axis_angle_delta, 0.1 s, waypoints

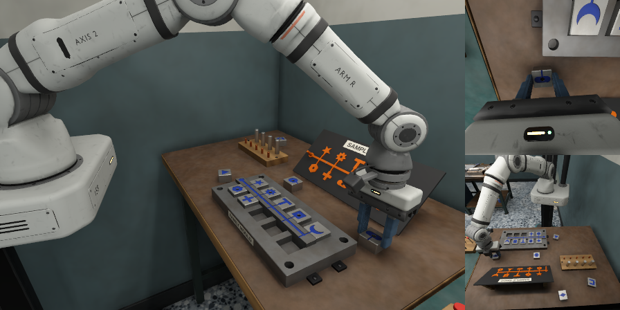R 708 -205 30, 0 0 -100, -33 94 0, 39. Base. Camera 352 -566 400, 18 90 -40, 98 -22 -4

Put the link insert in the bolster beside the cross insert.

position: -0.3 0.1 1.9; rotation: 0.07 0.17 0.98 0.9; gripper: 0.0
base: -0.1 0.0 0.0
